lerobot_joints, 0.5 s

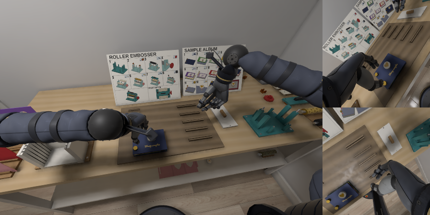R joints 89 62 -84 102 99 -92 113, 485 -255 179, -22 68 -70, 21 -67 -72, 18, tips 15 30 124, 24 63 125, 6 63 125, -10 40 66, -21 39 59. L joints 82 33 -87 133 49 -83 75, 411 18 144, 0 0 -100, -90 44 0, 43, tips 15 -18 124, 24 -76 126, 7 -76 125, -10 -40 66, -22 -39 60. Torso joints 661. Base. Head -10 46. Camera 130 -14 574, 69 -12 -72, -17 -98 0
{"right_j1.pos": 89.4, "right_j2.pos": 62.1, "right_j3.pos": -84.3, "right_j4.pos": 102.3, "right_j5.pos": 98.9, "right_j6.pos": -91.8, "right_j7.pos": 113.4, "right_grip.pos": 19, "right_thumb_x.pos": 15.3, "right_thumb_y.pos": 30.4, "right_thumb_z.pos": 123.9, "right_index_x.pos": 23.9, "right_index_y.pos": 63.0, "right_index_z.pos": 125.2, "right_middle_x.pos": 6.3, "right_middle_y.pos": 63.4, "right_middle_z.pos": 125.0, "right_ring_x.pos": -9.8, "right_ring_y.pos": 40.1, "right_ring_z.pos": 65.9, "right_little_x.pos": -21.1, "right_little_y.pos": 39.3, "right_little_z.pos": 59.5, "left_j1.pos": 82.1, "left_j2.pos": 32.8, "left_j3.pos": -87.3, "left_j4.pos": 132.6, "left_j5.pos": 48.5, "left_j6.pos": -82.6, "left_j7.pos": 74.8, "left_grip.pos": 45, "left_thumb_x.pos": 15.1, "left_thumb_y.pos": -17.6, "left_thumb_z.pos": 124.1, "left_index_x.pos": 23.5, "left_index_y.pos": -75.7, "left_index_z.pos": 125.8, "left_middle_x.pos": 6.7, "left_middle_y.pos": -76.1, "left_middle_z.pos": 125.3, "left_ring_x.pos": -9.9, "left_ring_y.pos": -40.3, "left_ring_z.pos": 66.2, "left_little_x.pos": -21.6, "left_little_y.pos": -39.0, "left_little_z.pos": 60.0, "t1.pos": 661.4, "forward.pos": 0.0, "left.pos": 0.0, "turn_left.pos": 0.0, "pan.pos": -10.0, "tilt.pos": 45.8}

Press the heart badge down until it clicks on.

{"done": true}
